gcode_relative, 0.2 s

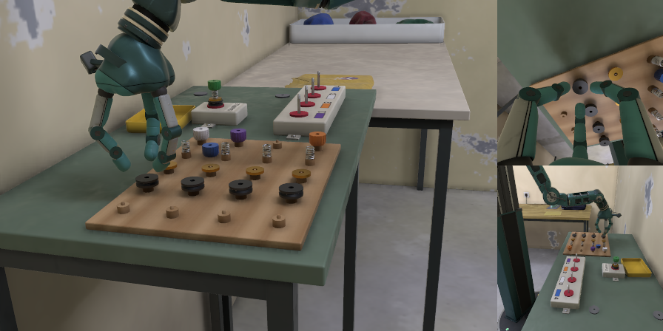R 443 298 59, 0 0 -100, -54 -84 0, 37, tips 0 -27 153, 23 14 152, -23 13 152. Base. Camera -68 785 292, 54 -77 -34, -83 -56 -4

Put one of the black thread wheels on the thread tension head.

G91 G1 X0.1 Y-0.1 Z-0.9 A0.0 B0.0 C0.0 S37.5
